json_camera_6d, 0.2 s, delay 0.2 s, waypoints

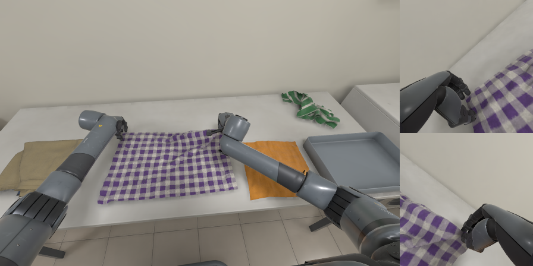R 101 -14 789, 0 49 87, -3 -87 49, 0, tips 17 43 121, 24 57 124, 6 56 124, -13 52 121. L -379 3 848, -2 65 76, 3 76 -65, 36, tips 17 -21 124, 26 -73 125, 6 -73 125, -15 -73 121. Base. Head -7 49. Camera 1488, 0 -66 -75
{"right": {"position": [0.101, -0.014, 0.789], "rotation": [-1.000, 0.020, -0.017, -0.026, -0.869, 0.495], "gripper": 0.000, "thumb": [0.017, 0.043, 0.121], "index": [0.024, 0.057, 0.124], "middle": [0.006, 0.056, 0.124], "ring": [-0.013, 0.052, 0.121]}, "left": {"position": [-0.379, 0.003, 0.848], "rotation": [0.999, -0.012, 0.031, 0.029, 0.756, -0.654], "gripper": 0.036, "thumb": [0.017, -0.021, 0.124], "index": [0.026, -0.073, 0.125], "middle": [0.006, -0.073, 0.125], "ring": [-0.015, -0.073, 0.121]}, "base": [0.000, 0.000, 0.000], "head": [-0.119, 0.849]}

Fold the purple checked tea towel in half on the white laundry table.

{"right": {"position": [0.100, -0.014, 0.790], "rotation": [-1.000, 0.020, -0.017, -0.026, -0.862, 0.506], "gripper": 0.000, "thumb": [0.020, 0.064, 0.111], "index": [0.023, 0.042, 0.118], "middle": [0.006, 0.050, 0.121], "ring": [-0.013, 0.053, 0.121]}, "left": {"position": [-0.379, 0.011, 0.862], "rotation": [0.999, -0.011, 0.033, 0.030, 0.757, -0.652], "gripper": 0.049, "thumb": [0.017, -0.014, 0.124], "index": [0.027, -0.079, 0.125], "middle": [0.006, -0.079, 0.125], "ring": [-0.016, -0.079, 0.121]}, "base": [0.000, 0.000, 0.001], "head": [-0.123, 0.849]}
